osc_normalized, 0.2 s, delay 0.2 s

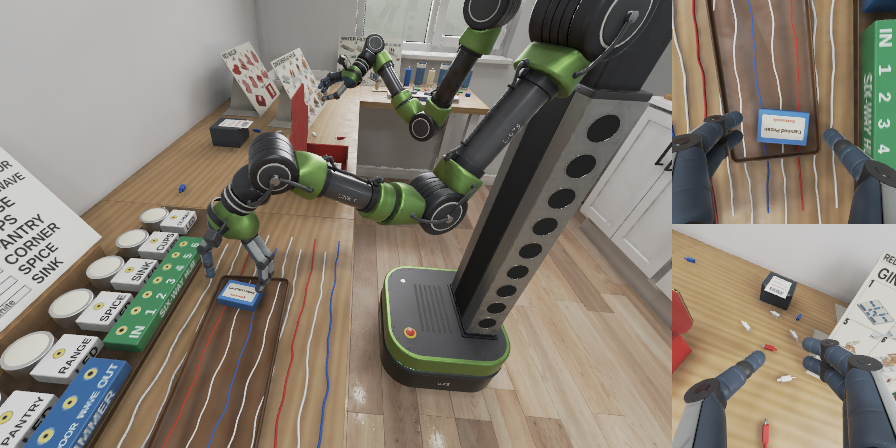R 554 -384 195, 85 3 -53, 26 -90 36, 40, tips 0 -29 146, 12 28 147, -12 28 146. L 635 447 73, 4 26 -96, 99 -15 0, 89, tips 0 53 146, 12 -53 147, -12 -53 147. Base. Camera 436 817 506, 3 -79 -62, -100 -7 4

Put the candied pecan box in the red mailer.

[0.000, 0.000, 0.000, 0.000, 0.000, 0.000, 0.36, 0.000, 0.000, 0.000, 0.000, 0.000, 0.000, 0.000, 0.000, 0.000, -0.001, 0.002, -0.018, 0.004, -0.001, 0.006, -0.40, 0.000, 0.036, 0.000, 0.000, -0.025, 0.000, 0.000, -0.017, -0.002, 0.000, 0.000, 0.000]
